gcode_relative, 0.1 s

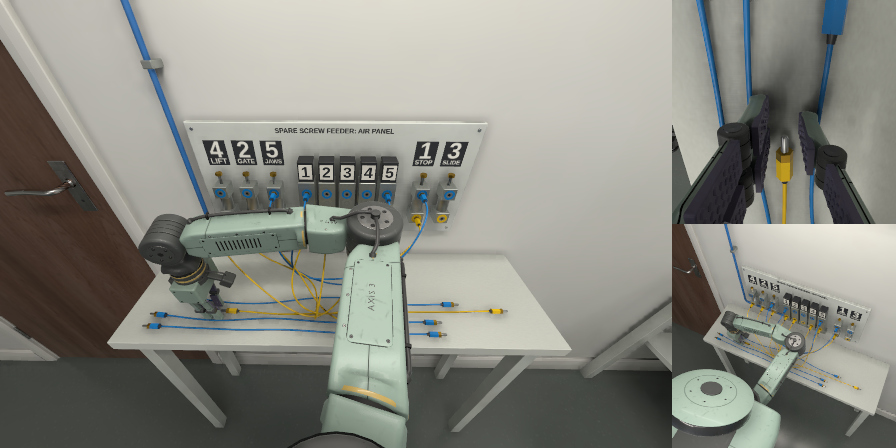R 605 295 21, 11 -1 -99, 99 -5 11, 22. Base. Head 0 38. Camera 242 0 562, 79 0 -61, 0 -100 0

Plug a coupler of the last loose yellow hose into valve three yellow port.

G91 G1 X-0.6 Y-10.6 Z0.0 A0.6 B0.0 C0.2 S22.0
